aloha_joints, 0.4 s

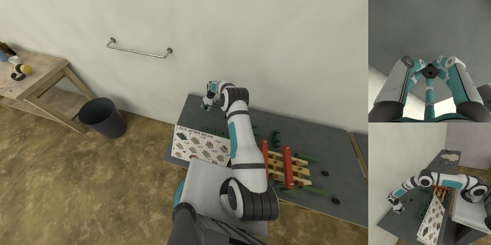R joints -17 74 57 0 48 -72, 712 204 57, 0 0 -100, 2 100 0, 30, tips 0 -21 146, 22 -6 146, 14 19 146, -14 19 146, -20 -6 146. Torso joints 820. Base. Camera 9 208 949, 48 14 -86, 29 -96 0
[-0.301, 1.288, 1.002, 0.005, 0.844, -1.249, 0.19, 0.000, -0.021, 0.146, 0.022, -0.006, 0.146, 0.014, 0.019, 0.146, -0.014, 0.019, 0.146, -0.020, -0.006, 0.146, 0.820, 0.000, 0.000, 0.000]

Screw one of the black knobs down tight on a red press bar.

[-0.219, 1.031, 1.382, 0.005, 0.730, -1.484, 0.10, 0.000, 0.007, 0.126, -0.016, 0.004, 0.116, -0.011, -0.015, 0.113, 0.010, -0.013, 0.116, 0.016, 0.006, 0.116, 0.820, 0.000, 0.000, 0.000]
